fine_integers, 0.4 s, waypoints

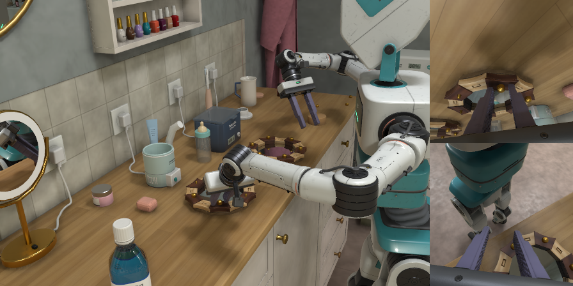R 290 -221 125, -38 49 -78, 81 59 -2, 47. L 535 221 48, 33 -55 -76, 86 51 0, 29. Base. Camera 276 1338 715, 21 -90 -39, -98 -21 -5
28956,-22062,12536,-11484,-22341,-3757,4705,53475,22054,4825,12385,21655,-4504,2892,0,0,0

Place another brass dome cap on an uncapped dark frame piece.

28768,-26940,9930,-15322,-21583,-3567,2814,52592,22977,7583,12384,21659,-4493,2884,-1,-1,-1
